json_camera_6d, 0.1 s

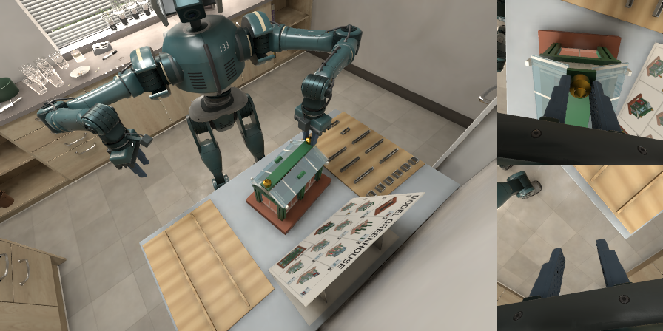R -336 7 729, 13 57 81, 9 80 -59, 40. L 210 -91 781, 14 57 81, 60 60 -53, 25. Base. Camera 1641, -13 -57 -81
{"right": {"position": [-0.336, 0.007, 0.729], "rotation": [0.987, -0.148, -0.053, 0.089, 0.805, -0.587], "gripper": 0.040}, "left": {"position": [0.210, -0.091, 0.781], "rotation": [0.787, -0.559, 0.259, 0.600, 0.599, -0.530], "gripper": 0.025}, "base": [0.000, 0.000, 0.000]}

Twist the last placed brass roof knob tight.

{"right": {"position": [-0.336, 0.007, 0.728], "rotation": [0.987, -0.149, -0.055, 0.089, 0.804, -0.588], "gripper": 0.040}, "left": {"position": [0.209, -0.091, 0.781], "rotation": [0.980, -0.197, -0.029, 0.142, 0.793, -0.593], "gripper": 0.021}, "base": [0.000, 0.000, 0.000]}
